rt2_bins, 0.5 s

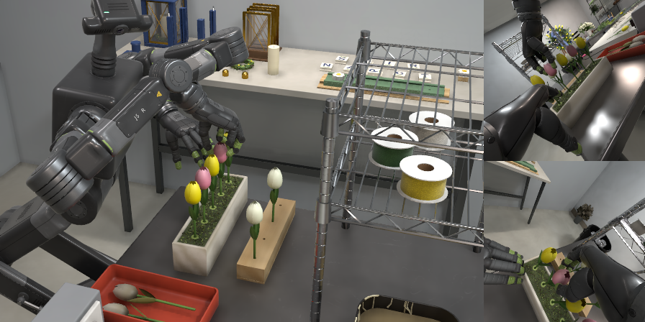R 404 -292 187, -1 1 -100, 94 34 0, 25, tips 15 26 125, 23 65 126, 6 65 125, -10 43 56, -22 42 51. L 315 -197 93, 33 -31 -89, -65 61 -45, 96, tips 15 12 123, 21 -106 124, 4 -107 125, -13 -107 122, -28 -104 102. Camera 577 -1494 840, -9 87 -49, 99 10 0

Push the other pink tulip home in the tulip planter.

0 127 128 124 128 128 128 230 128 128 128 128 128 128 128 128 128 128 128 128 128 128 128 128 128 128 128 128 128 0 128 128 128 128 128 128 128 128 128 128 128 128 128 128 128
